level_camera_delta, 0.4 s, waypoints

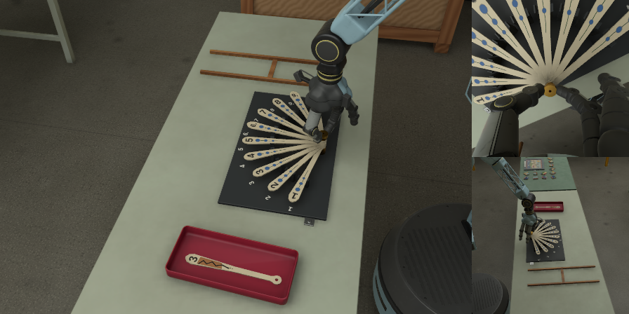R 199 932 1006, 0 100 0, 72 0 70, 19, tips 0 -23 176, 30 97 176, 0 19 178, -30 95 176. Camera 1008, -2 71 70, 100 4 0

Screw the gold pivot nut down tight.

R500499500501584500485t500518493i500500500m500472487r500500500
